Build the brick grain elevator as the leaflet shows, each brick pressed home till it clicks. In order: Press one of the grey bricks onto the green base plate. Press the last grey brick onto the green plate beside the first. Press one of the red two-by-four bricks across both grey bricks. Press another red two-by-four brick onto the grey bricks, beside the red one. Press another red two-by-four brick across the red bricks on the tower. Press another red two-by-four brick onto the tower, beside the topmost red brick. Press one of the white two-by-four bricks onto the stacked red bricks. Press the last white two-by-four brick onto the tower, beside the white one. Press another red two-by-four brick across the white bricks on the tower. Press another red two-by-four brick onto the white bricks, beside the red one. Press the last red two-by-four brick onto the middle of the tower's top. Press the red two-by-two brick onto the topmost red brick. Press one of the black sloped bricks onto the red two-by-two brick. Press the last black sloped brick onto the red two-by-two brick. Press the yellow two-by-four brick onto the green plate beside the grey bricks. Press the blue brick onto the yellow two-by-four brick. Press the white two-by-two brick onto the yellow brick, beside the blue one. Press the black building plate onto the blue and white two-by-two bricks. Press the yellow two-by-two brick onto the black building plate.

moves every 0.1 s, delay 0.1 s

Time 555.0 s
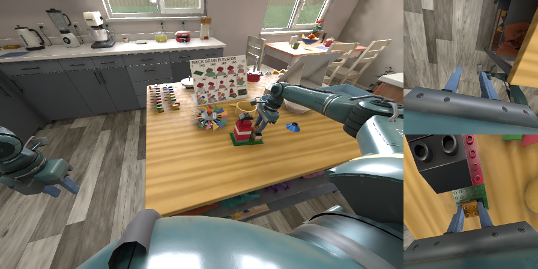C543 R575616386481598499490499599030e604547315 L399602298500600500598500520041e371528232 E480544

hold
R500498500
R500489500
R501477498
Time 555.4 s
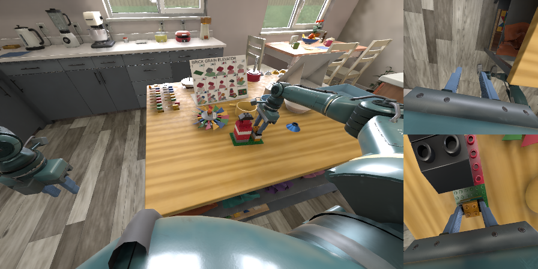C543 R575615386481598499490499599041e604547315 L399602297500600500598500520041e371528231 E480544

R506467489500500499500
R512464479500500498500
R520472467500500497500 L500500500
R524485459500500496500
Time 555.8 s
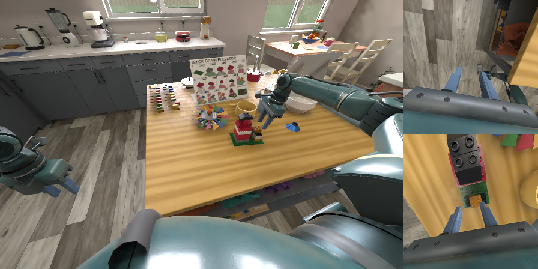C543 R577603381482598500490498599041e610543310 L399602297500600500598500520041e371528231 E480544

R527494454500500496500
R527499453500500496500
R527501452499500496500
R527501452499500496500
